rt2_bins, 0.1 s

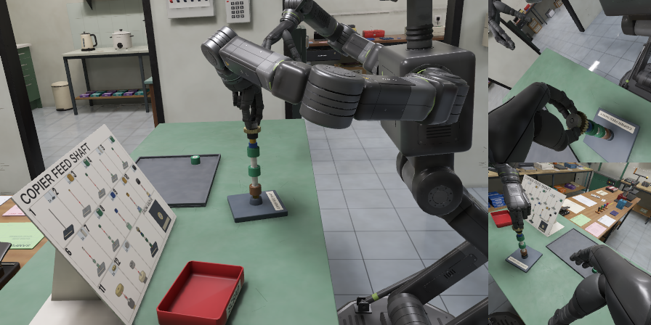R 375 -194 338, -16 39 -91, 92 39 0, 96, tips 15 -12 123, 21 106 124, 4 106 125, -13 107 122, -28 104 102. L 452 129 242, 0 0 -100, 32 95 0, 20, tips 15 -29 124, 24 -65 125, 7 -64 125, -9 -41 57, -21 -41 52. Base. Camera 364 1199 540, 10 -93 -35, -99 -8 -6

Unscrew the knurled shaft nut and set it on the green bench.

0 128 128 128 128 128 128 0 128 128 128 128 128 128 128 128 128 128 128 128 128 128 128 128 128 128 128 128 144 241 128 128 128 128 128 128 128 128 128 128 128 128 128 128 128 128 128 128
